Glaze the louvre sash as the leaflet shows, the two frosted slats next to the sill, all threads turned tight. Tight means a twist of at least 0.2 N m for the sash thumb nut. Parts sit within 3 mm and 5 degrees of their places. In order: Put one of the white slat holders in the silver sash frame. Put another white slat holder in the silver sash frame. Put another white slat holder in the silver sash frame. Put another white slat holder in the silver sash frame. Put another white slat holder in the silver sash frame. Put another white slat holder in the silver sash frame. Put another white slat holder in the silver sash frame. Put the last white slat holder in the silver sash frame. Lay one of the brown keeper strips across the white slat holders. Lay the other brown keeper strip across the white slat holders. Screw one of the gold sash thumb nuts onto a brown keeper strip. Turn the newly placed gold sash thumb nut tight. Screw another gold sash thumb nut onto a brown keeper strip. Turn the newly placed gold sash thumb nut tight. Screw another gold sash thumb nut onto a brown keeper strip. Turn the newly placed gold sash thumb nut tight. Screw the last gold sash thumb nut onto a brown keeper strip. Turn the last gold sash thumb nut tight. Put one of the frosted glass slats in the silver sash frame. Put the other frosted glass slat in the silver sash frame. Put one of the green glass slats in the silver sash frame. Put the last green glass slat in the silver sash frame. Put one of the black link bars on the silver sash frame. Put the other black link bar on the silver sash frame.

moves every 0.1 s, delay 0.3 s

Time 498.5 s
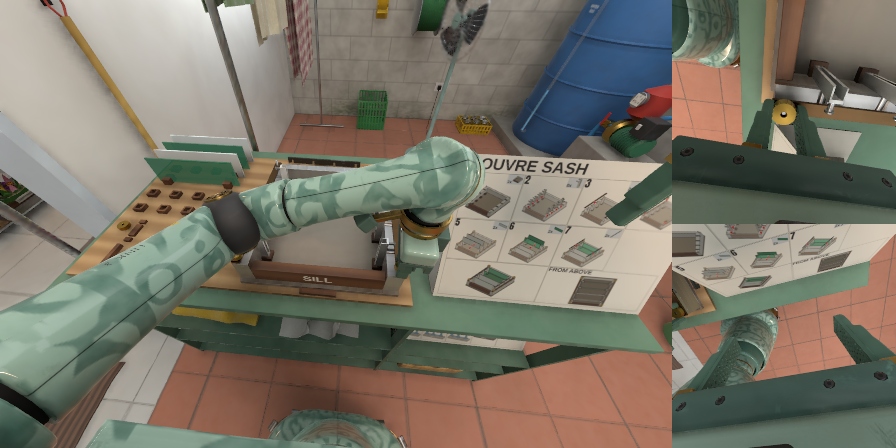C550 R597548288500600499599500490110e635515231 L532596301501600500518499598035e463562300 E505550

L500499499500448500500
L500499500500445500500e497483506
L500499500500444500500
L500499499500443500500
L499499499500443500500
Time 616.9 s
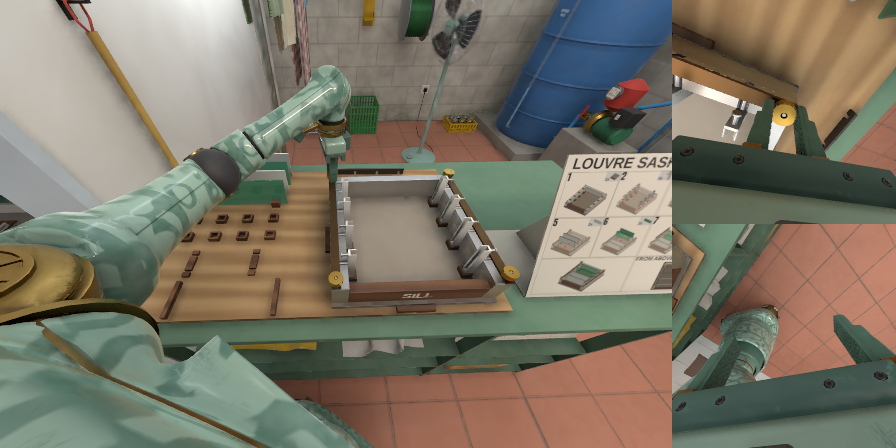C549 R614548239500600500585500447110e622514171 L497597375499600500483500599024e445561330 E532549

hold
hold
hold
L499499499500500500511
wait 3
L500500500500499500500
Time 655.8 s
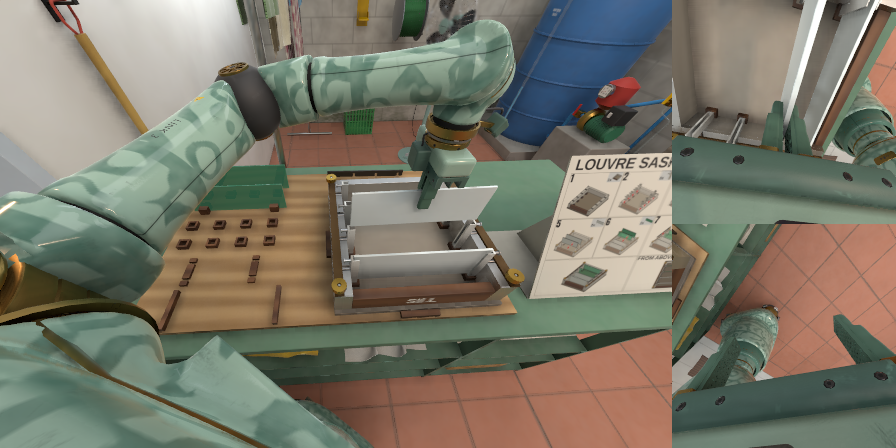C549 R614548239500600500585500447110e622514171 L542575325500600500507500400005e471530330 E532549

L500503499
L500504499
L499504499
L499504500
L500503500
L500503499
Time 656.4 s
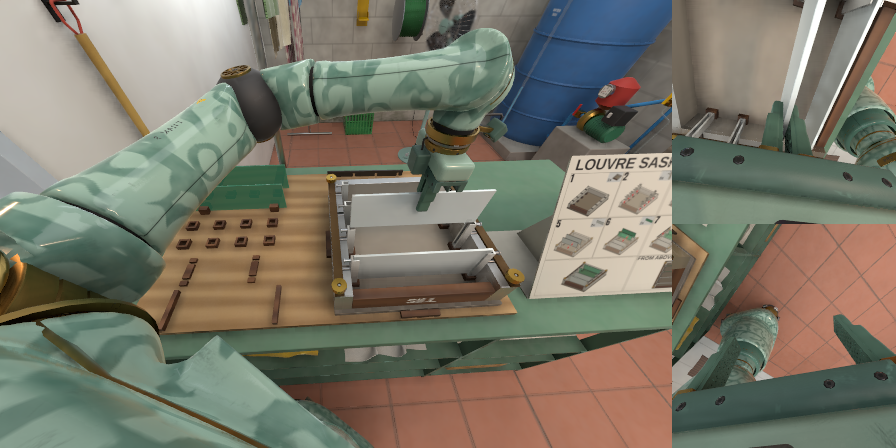C549 R614548239500600500585500447110e622514171 L542577325499600501506501400005e471532330 E532549

L499502499
hold
hold
L500499499
hold
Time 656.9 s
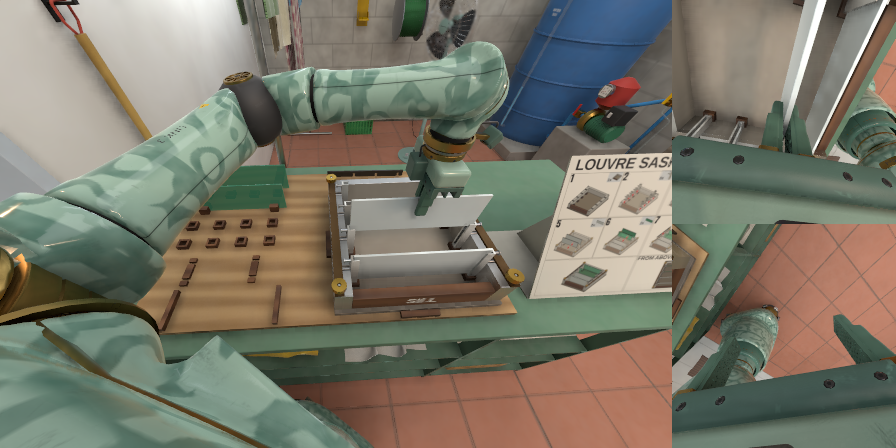C549 R614548239500600500585500447110e622514171 L541580325499600501506501400005e471533330 E532549

L500501500
L500506500
L500512499
L500517499
L500521500
L499522500
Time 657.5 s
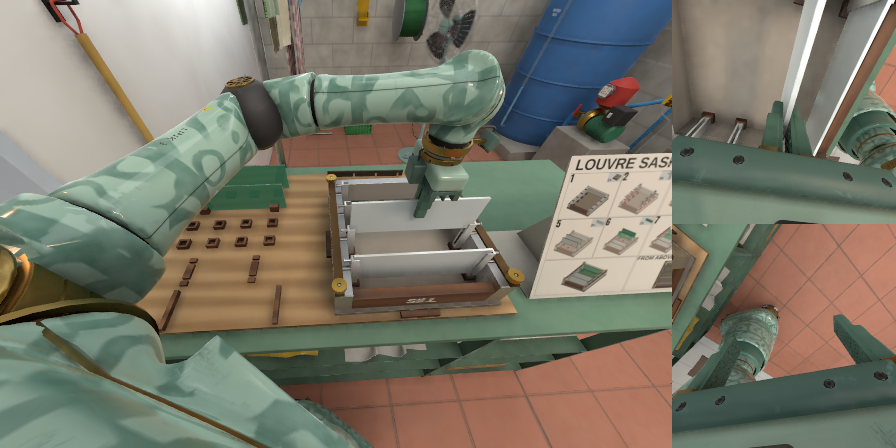C549 R614548239500600500585500447110e622514171 L542582325499600501506501400005e471534330 E532549

L499521500
L500518499
L500514499
L499508499
L499503500
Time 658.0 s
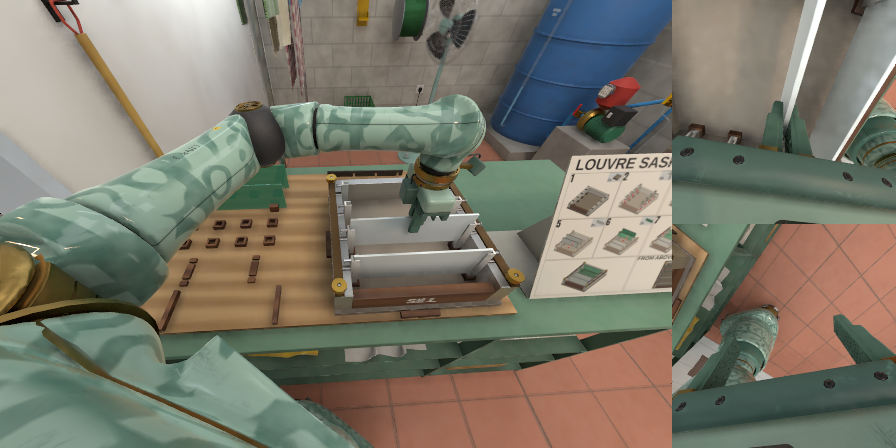C549 R614548239500600500585500447110e622514171 L542595325499600501506501400005e471543330 E532549

hold
hold
hold
L500499499500499500523
hold
hold
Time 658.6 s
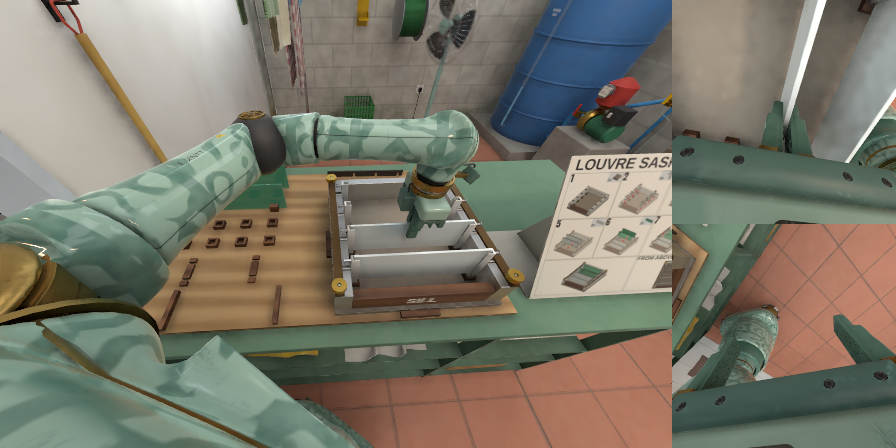C549 R614548239500600500585500447110e622514171 L542598326499600501506501400005e470545330 E532549

L499500500
L499495500
L499485499
L496476500
L491469503
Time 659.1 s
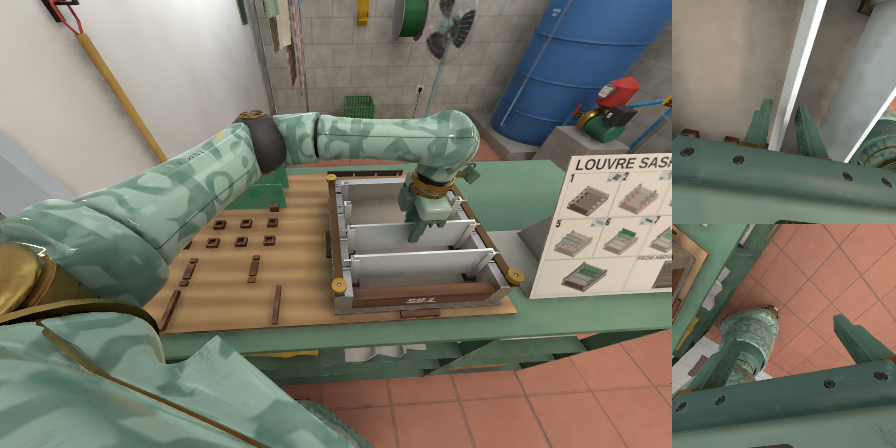C549 R614548239500600500585500447110e622514171 L542598325499600501507501400028e470545330 E532549

L478473507
L461486514e463495508
L448496519e450503508
L441500520e443504505
L439503521
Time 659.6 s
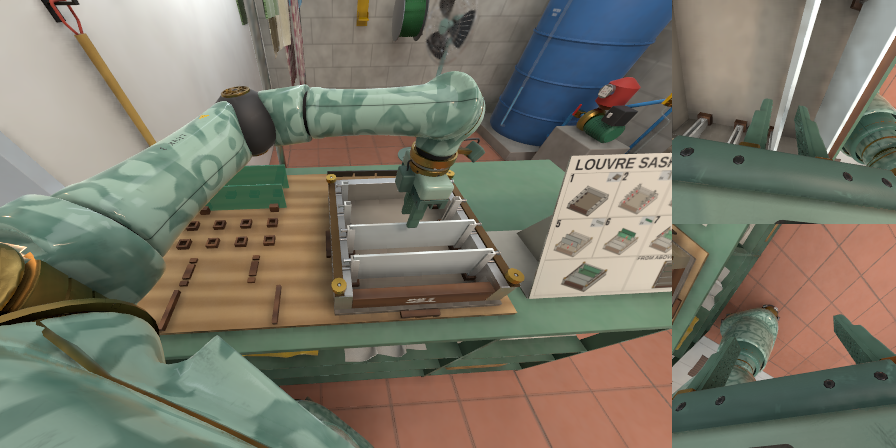C549 R614548239500600500585500447110e622514171 L537586327499600501507501400028e465537331 E532549

L438504521
L438504521
L439505521
L439505522
L438505522
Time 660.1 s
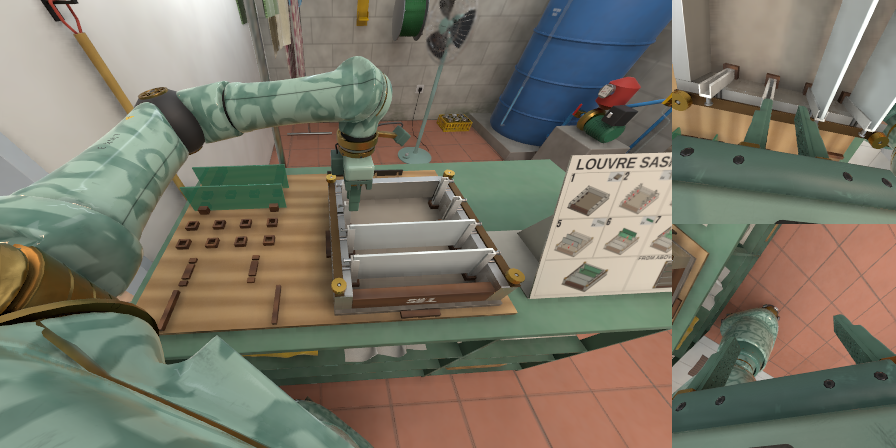C549 R614547239500600500585500447110e622514171 L503585339500600501507501400028e429539331 E532549

L438505521
L439505521
L439505521
L439505521
L440504521
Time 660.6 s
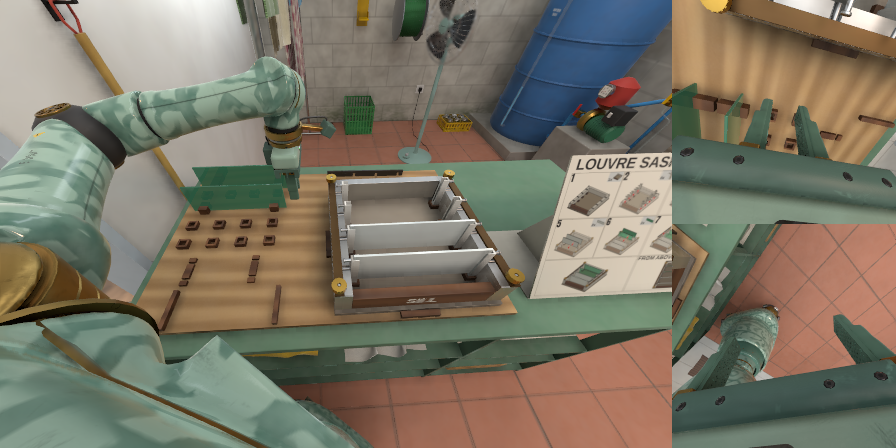C549 R614547239500600500585500447110e623514171 L473588349499600500507500400028e407540322 E532549

L442504520
L451503517
L465502512
L480502507
hold
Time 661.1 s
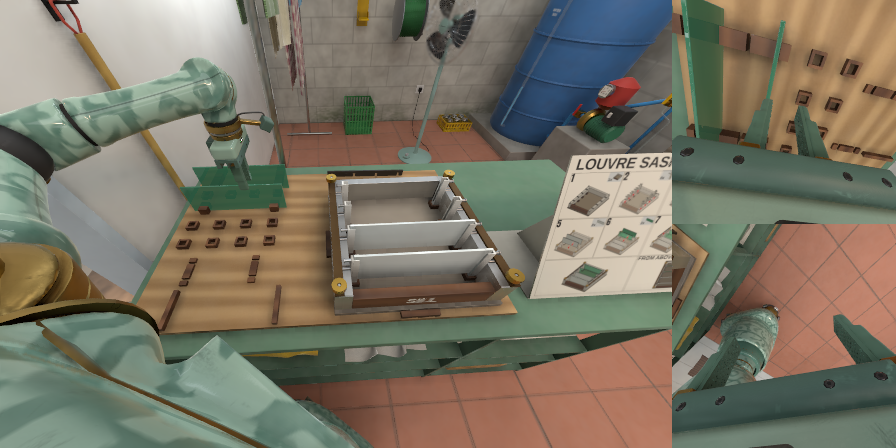C549 R614547239500600500585500447110e623514171 L440590361499600500507500400028e391539309 E532549

hold
L500499499
hold
L500503500500501500500
L501510500
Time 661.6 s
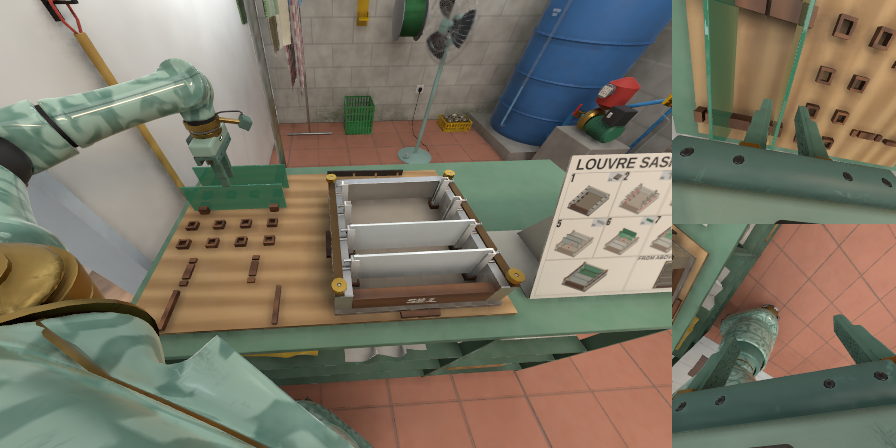C549 R614547239500600500585500447110e622514171 L430591364499600500507500400028e388538306 E532549

L501517499
L500523499
L500522499
L500518500
L500512500
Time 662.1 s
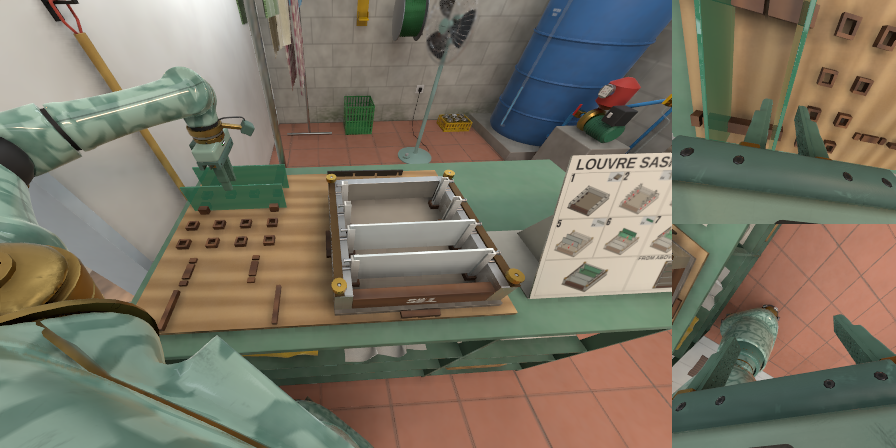C549 R614547239500600500585500447110e622514171 L430596364498600500506500400028e388539306 E532549

hold
hold
hold
L500500499500500499472
hold
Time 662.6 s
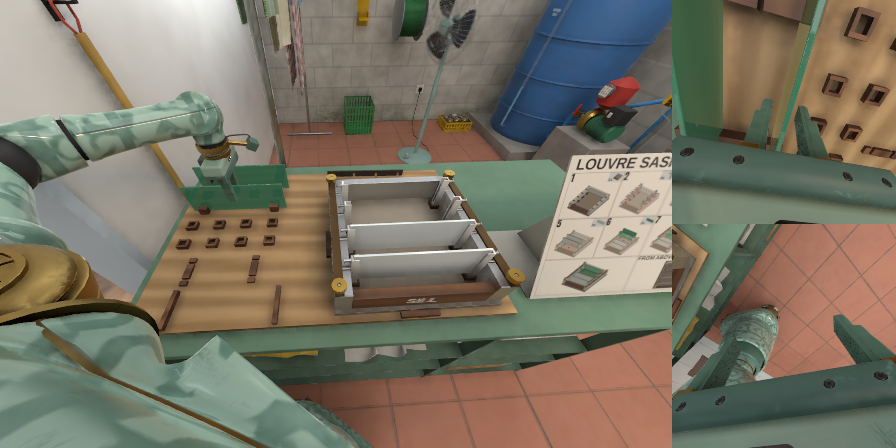C549 R614547239500600500585500447110e623514171 L430604364498600500506500400028e389540306 E532549

hold
L500499500
hold
hold
L500494500
L500486499
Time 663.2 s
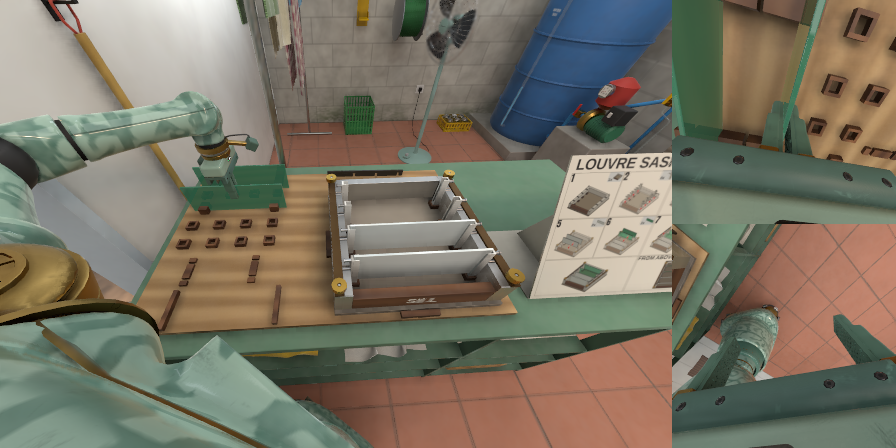C549 R614547239500600500585500447110e623514171 L430604364499600500505500400005e388540306 E532549

L504474498
L512464497
L526461494
L541465492
L550469491
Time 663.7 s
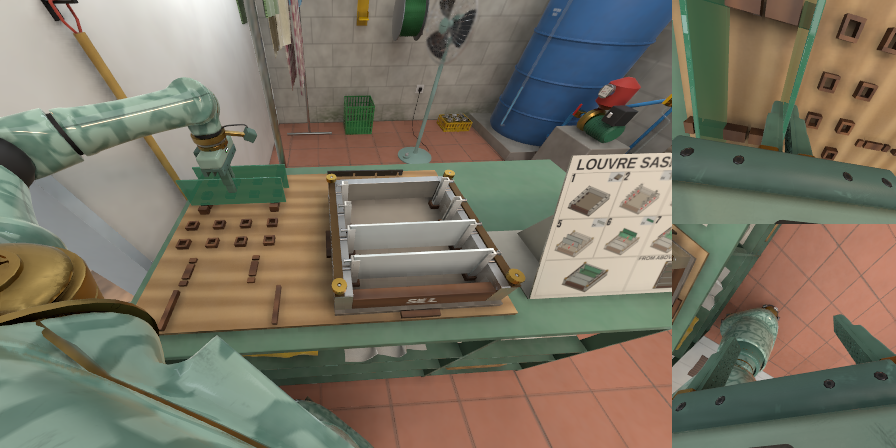C549 R614547239500600499585500447110e623514171 L432596363499600500506500400005e388539306 E532549

L553469490e528495525
L555471489500501500500e531492525
L556476489
L558484488
L560491488
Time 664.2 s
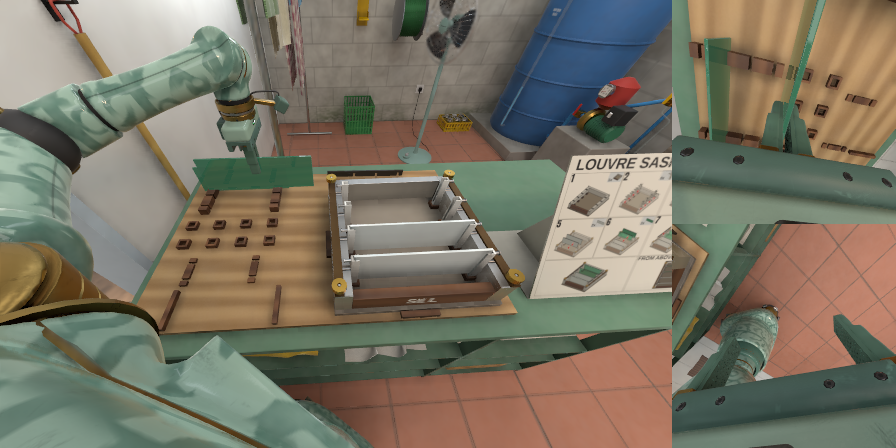C549 R614548239500600499585500447110e623514171 L459578359499600500506500400005e402538318 E532549

L560496488
L560498488
L560499488
L560499488
L561499488
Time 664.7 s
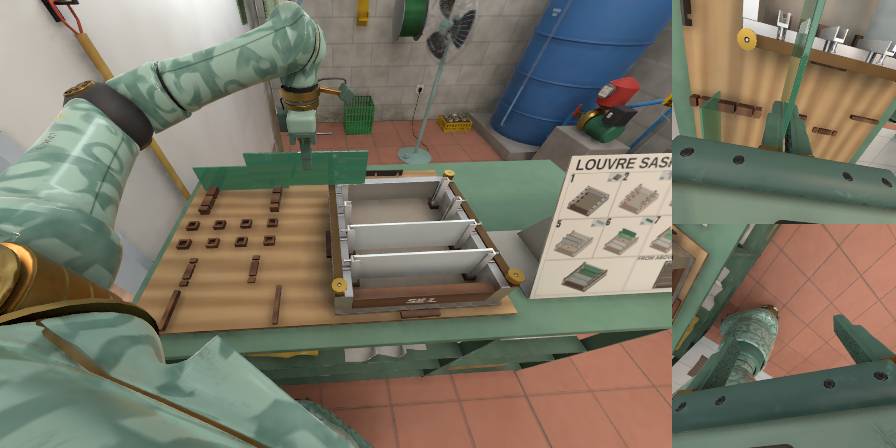C549 R614548239500600499585500447110e623514171 L491573353499600500505500400005e426534330 E532549

L561499488
L559499488
L557499489
L548500490
L533502493e532505492
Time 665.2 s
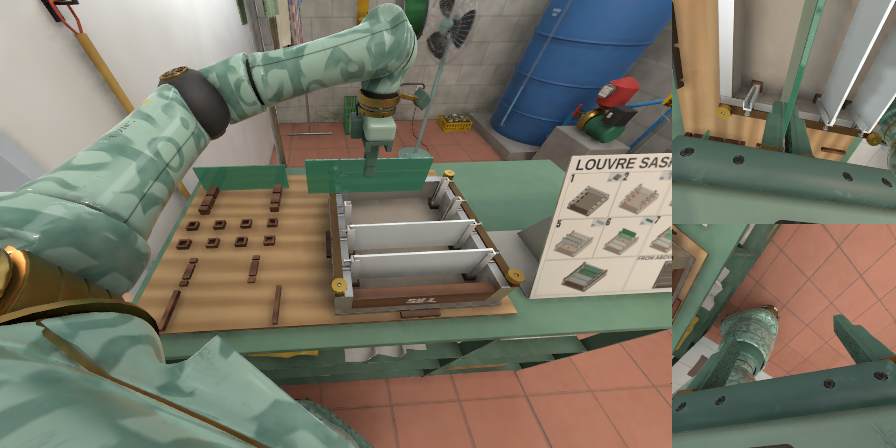C549 R614548239500600499585500447110e622514171 L521574347499600500505500400005e450532333 E532549

L518502497
L506501499500499499500
hold
hold
hold
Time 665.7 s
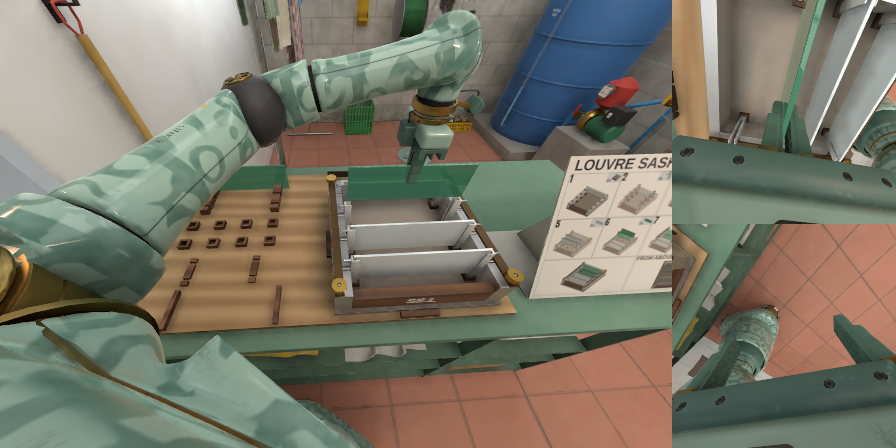C549 R614548239500600500585500447110e623514171 L540575344499600500506500400005e471533330 E532549

L499499500
L499501501
L499503501
L499503500501500499500
L499503499
L499503499500500500500
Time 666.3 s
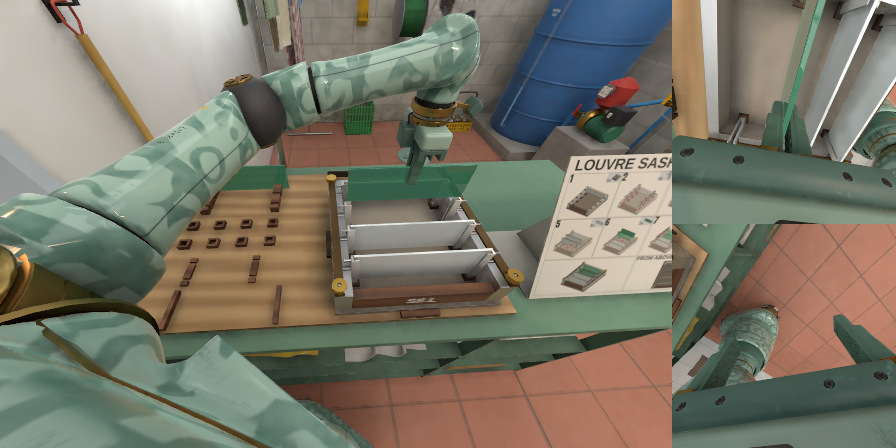C549 R614548239500600500585500447110e623514171 L540576345499600500506500400005e471534330 E532549

L500504500
L500504500
L500503499
L499502499
L499501499
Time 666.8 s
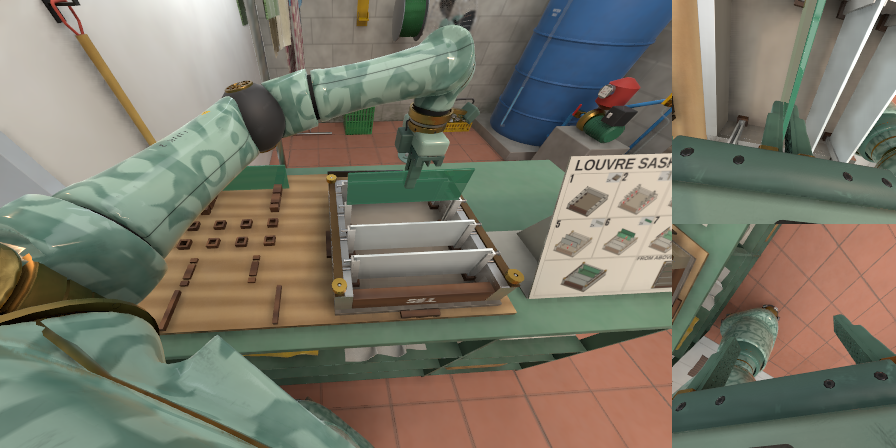C549 R614548239500600500585500447110e623514171 L540579345500600501506501400005e471535330 E532549

hold
L500499499
hold
hold
hold
L500503499
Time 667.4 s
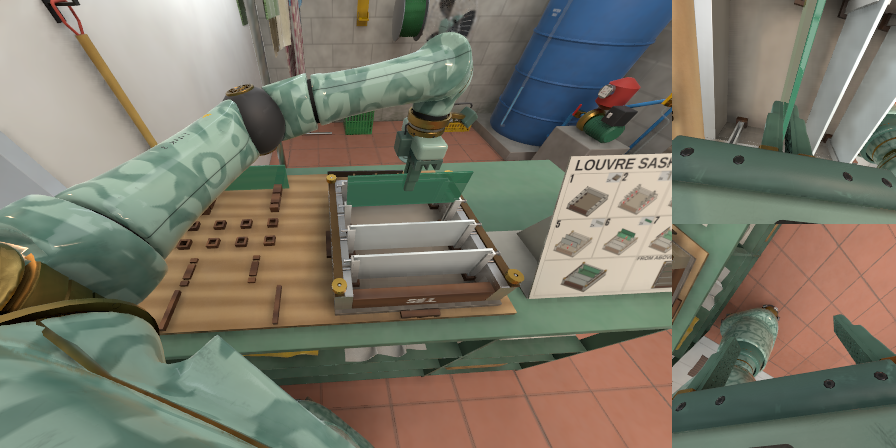C549 R614548239500600500585500447110e623514171 L540580344500600501506501400005e470537330 E532549

L500509499
L500515499
L500519500
L499522500
L499521500
L500519499
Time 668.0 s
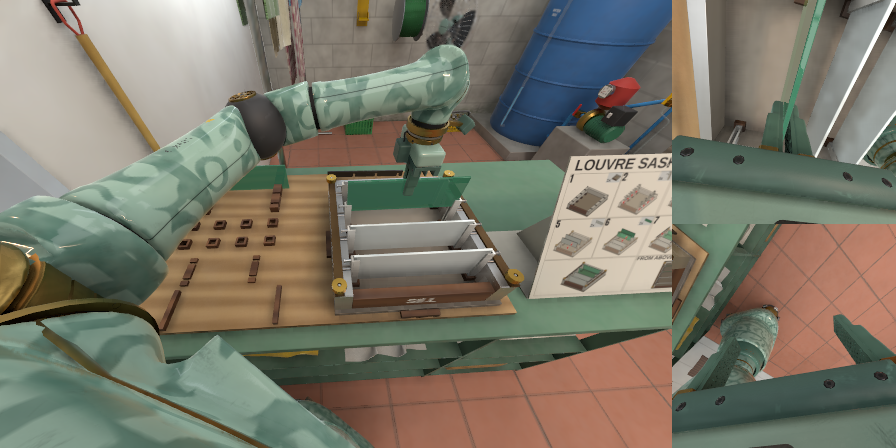C549 R614548239500600500585500447110e623514171 L540584344500600501506501400005e470539330 E532549

L500516499
L500511499
L499506500
hold
hold
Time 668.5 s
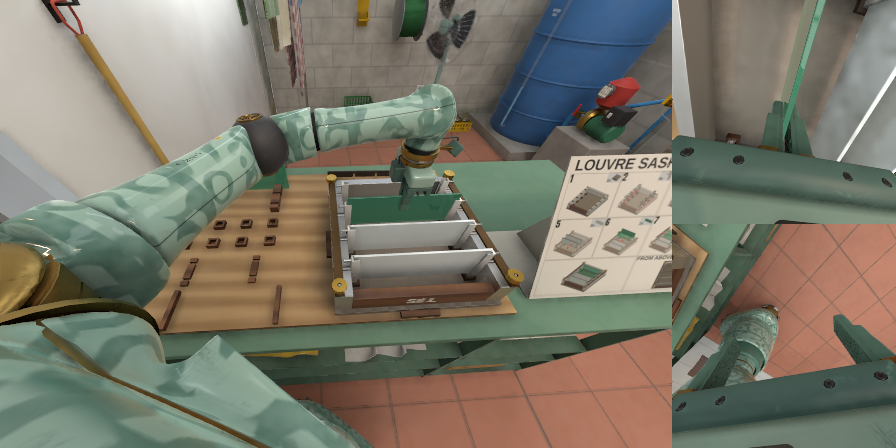C549 R614548239500600500585500447110e623514171 L540597344500600501506501400005e470547329 E532549

L500499499
L500500499500500500523
hold
hold
hold
L499498500
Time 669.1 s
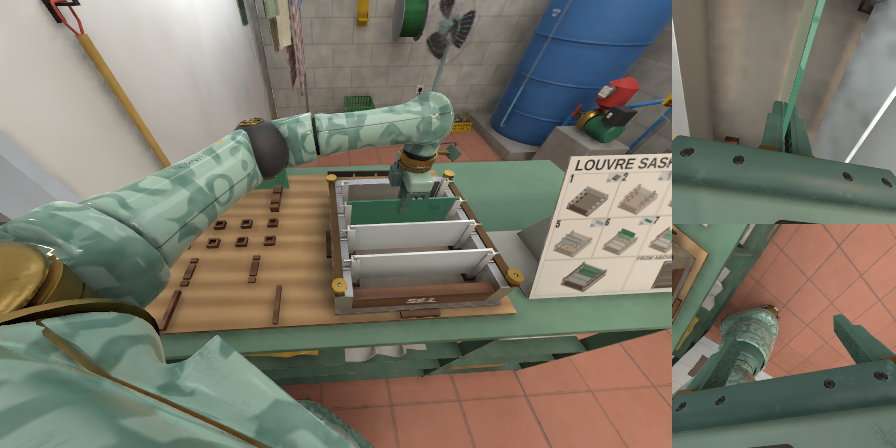C549 R614548239500600500585500447110e623514171 L540598344500600501506501400018e470548329 E532549

L499489500
L499479500
L494472501
L485470505
L468480512
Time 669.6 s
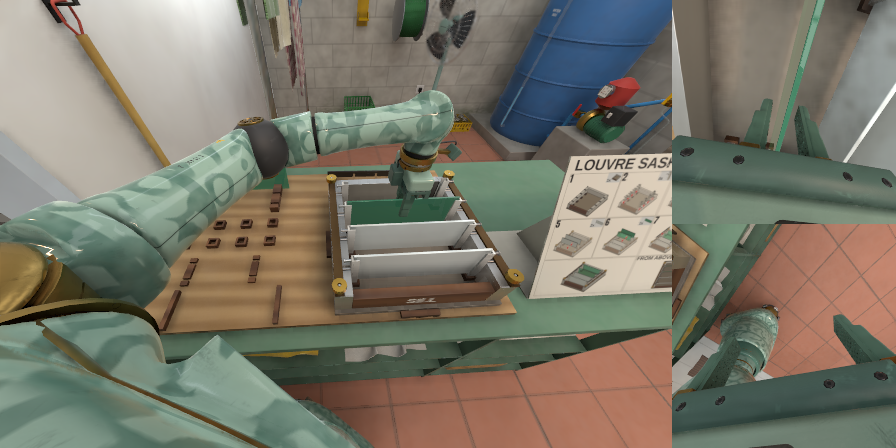C549 R614548239500600500585500447110e623514171 L540596344500600501506501400028e470547330 E532549

L453492518
L444499522
L440501523
L439503523e448508499
L439504523
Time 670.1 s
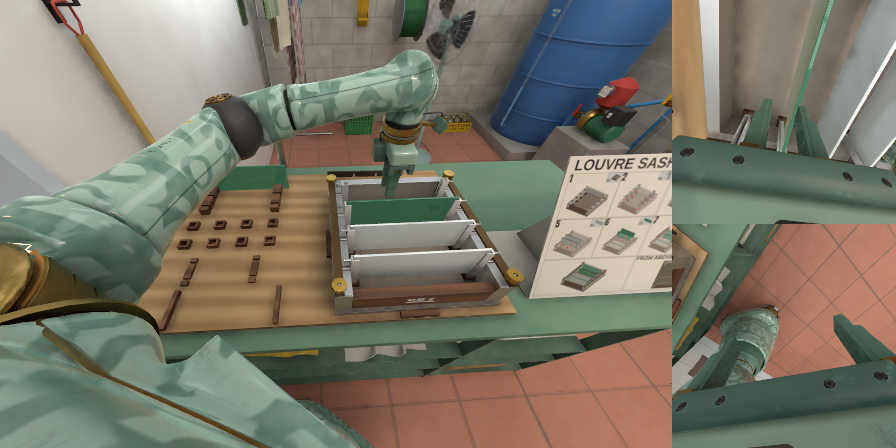C549 R614548239500600500585500447110e623514171 L527585349500600501506501400028e458540333 E532549

L439505523
L439505523
L439505523
L440504523
L440504523
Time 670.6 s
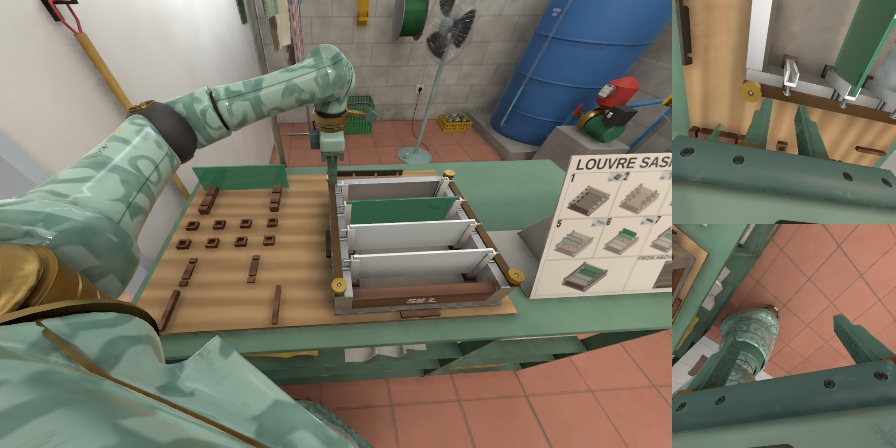C549 R614548239500600500585500447110e622514171 L495586362500600501506501400028e430543331 E532549

L440504523
L440505522
L440505522500500500500
L441504523
L445503521500500501500
